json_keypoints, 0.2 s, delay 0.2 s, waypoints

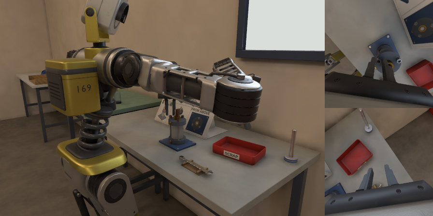R 362 -375 199, 37 -18 -91, -44 -90 0, 32. L 386 14 153, 0 0 -100, 67 -74 0, 20. Base. Camera -364 -765 473, 64 72 -26, 74 -67 -2
{"right": {"points": [318.4, -353.2, 308.5, 373.7, -351.2, 198.9, 350.7, -398.3, 198.9]}, "left": {"points": [385.6, 13.5, 272.9, 399.2, -1.2, 152.9, 372.3, 28.7, 153.0]}, "base": [0.0, 0.0, 0.000]}

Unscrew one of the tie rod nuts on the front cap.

{"right": {"points": [318.0, -354.2, 309.1, 373.1, -351.7, 199.4, 350.3, -398.9, 199.4]}, "left": {"points": [384.8, 12.3, 273.7, 380.2, -6.8, 153.6, 389.8, 32.3, 153.7]}, "base": [0.2, -0.1, -0.001]}
